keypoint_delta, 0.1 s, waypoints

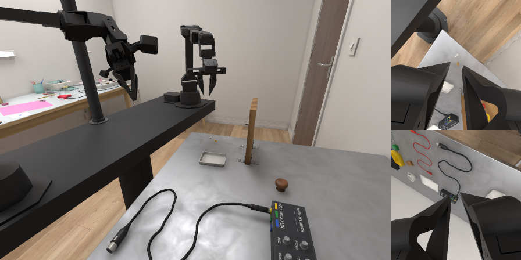R -163 118 486, 37 81 -46, -17 54 82, 16. L 42 192 785, 1 100 -1, 99 0 11, 21. Camera 1188, -1 42 91, 100 3 0

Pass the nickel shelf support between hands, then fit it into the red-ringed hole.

R523533565539466492529482488 L500540480500500490500500510
